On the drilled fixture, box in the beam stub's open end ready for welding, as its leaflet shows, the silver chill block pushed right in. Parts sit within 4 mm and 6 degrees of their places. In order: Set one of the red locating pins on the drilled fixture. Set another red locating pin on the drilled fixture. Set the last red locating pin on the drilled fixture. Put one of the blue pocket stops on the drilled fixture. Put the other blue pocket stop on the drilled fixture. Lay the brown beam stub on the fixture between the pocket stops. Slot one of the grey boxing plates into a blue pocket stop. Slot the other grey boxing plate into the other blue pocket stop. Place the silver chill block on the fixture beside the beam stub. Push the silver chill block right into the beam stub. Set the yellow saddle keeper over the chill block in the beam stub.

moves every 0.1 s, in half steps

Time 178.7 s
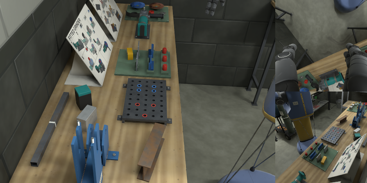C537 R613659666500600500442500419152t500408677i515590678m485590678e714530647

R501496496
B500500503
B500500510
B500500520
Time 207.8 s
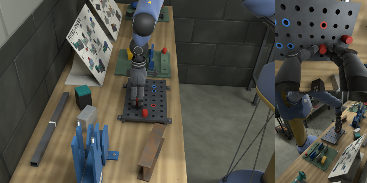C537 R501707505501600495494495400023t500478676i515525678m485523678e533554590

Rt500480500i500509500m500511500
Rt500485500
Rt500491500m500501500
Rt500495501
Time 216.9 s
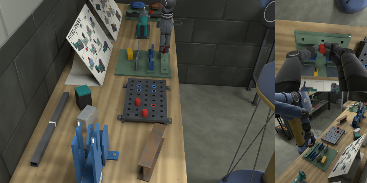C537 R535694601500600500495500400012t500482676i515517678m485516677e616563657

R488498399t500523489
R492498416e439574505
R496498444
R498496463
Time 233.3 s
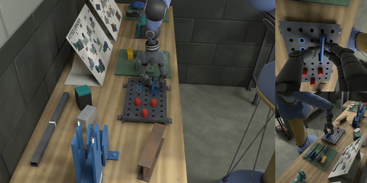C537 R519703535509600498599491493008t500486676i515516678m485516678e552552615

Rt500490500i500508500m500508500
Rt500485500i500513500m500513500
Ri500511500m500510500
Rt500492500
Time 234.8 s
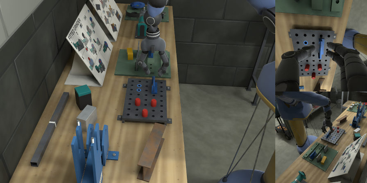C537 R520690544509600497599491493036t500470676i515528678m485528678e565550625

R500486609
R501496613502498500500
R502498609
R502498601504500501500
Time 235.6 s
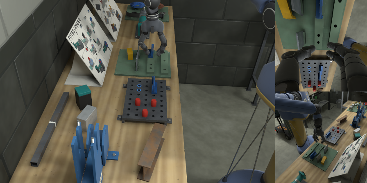C537 R520688587507600497600492495036t500470676i515528678m485528678e594562649

R503496605504500501500e552468508
R502498609503500503500
R502502607
R501506586
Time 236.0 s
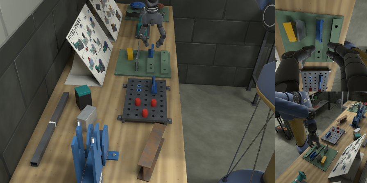C537 R520689610507600498600493494036t500470676i515528678m485528678e605556651

R501510558
R503512531
R502510511
R502508500
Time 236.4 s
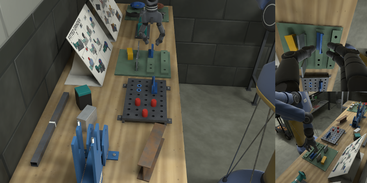C537 R520691619507600499600493494036t500470676i515528678m485528678e607556652

R503508497
R502508498
R502508498
R502506498
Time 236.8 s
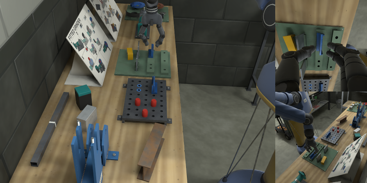C537 R520694619506600499600493494036t500470676i515528678m485528678e606558652

hold
hold
R502498498i500499500
R502508500t500504500i500495500m500495500
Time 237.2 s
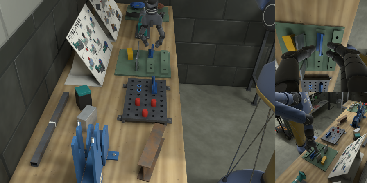C537 R520695619506600499600494494035t500470676i515528678m485528678e606558652

R504520501
R504526501502498502500t500504500i500495500
R504524501t500504500i500495500m500495500
R502522498500500500500t500504500i500495500m500495500
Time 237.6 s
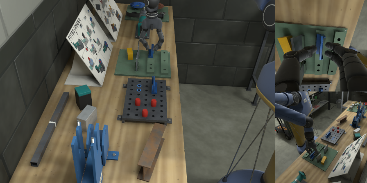C537 R520701619506600500600494495024t500476676i515522678m485522678e605561653

R502518498t500504500i500495500
R502510498t500504500i500495500m500495500
Rt500504500i500495500m500495500
Rt500504500i500495500m500495500
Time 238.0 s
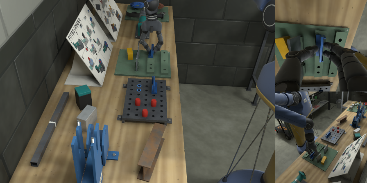C537 R520703619506600500600494495013t500481676i515516678m485517678e604564654

Rt500504500i500495500m500495500
Rt500504500i500495500m500495500
Rt500504500i500495500m500495500
Rt500504501i500500499m500499500
Rt500504498i500495498m500496498
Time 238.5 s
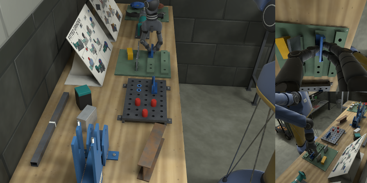C537 R520703619506600500600494495006t500485677i515513679m485513679e604563654

Rt500513494i500488495m500489495
Rt500522488i500480491m500481491
Rt500524487i500479490m500480490
Rt500524487i500479490m500480491
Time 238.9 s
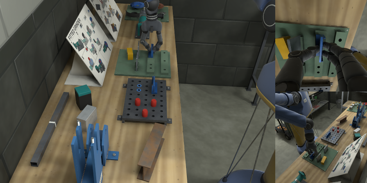C537 R520703619506600500600494495002t500486676i515511678m485511677e604564654

R500492498
R500478498
R501460496
R498442481
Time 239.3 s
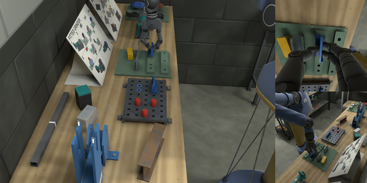C537 R520700619506600500600494495002t500487676i515511678m485511677e605561653

R496438462
R490450434
R485466412e459508489
R484484408
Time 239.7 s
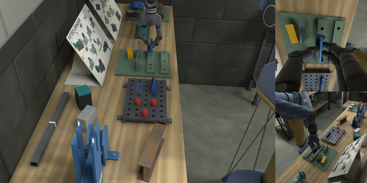C537 R517689606506600500600494495002t500487676i515511678m485511677e601559651

R485494412e450532495
R487496415e450530493
R488496417e447496473
R487494415e442466456
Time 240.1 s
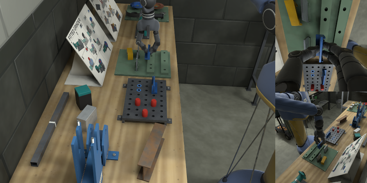C537 R514689590506600500600494495002t500487676i515511678m485511677e589560647

R484492408e438464449
R483494404e436472448
R482496399498500502500e435474444
R480494399
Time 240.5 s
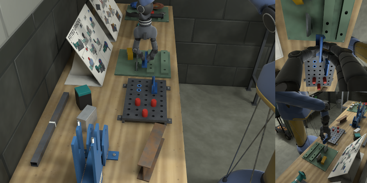C537 R510689568507600501600494495002t500487676i515511678m485511677e574551633

R480494397
R480496397
R481500401
R484506408
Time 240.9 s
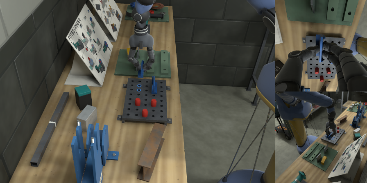C537 R505690546506600501600494495002t500487676i515511678m485511677e559545617

R489518432
R493524459
R496522483
R501514496
